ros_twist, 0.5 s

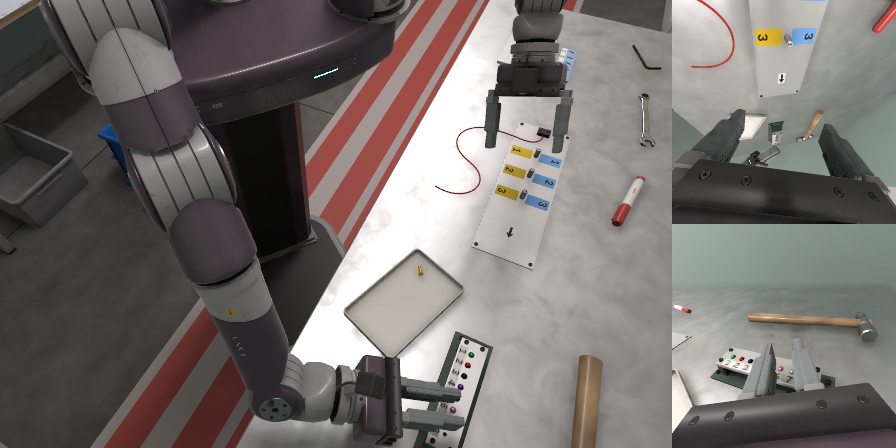R 605 28 74, 48 85 -23, 87 -48 8, 24. L 319 347 152, 56 -29 -78, 77 54 35, 94. Camera 674 -161 691, -52 25 -82, 44 90 -1

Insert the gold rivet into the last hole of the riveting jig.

right_twist: {linear: {x: -0.100, y: 0.076, z: 0.018}, angular: {x: -0.66, y: 1.11, z: -0.67}}
right_gripper: {position: 0.024}
left_twist: {linear: {x: 0.000, y: 0.000, z: 0.000}, angular: {x: 0.00, y: 0.00, z: 0.00}}
left_gripper: {position: 0.094}
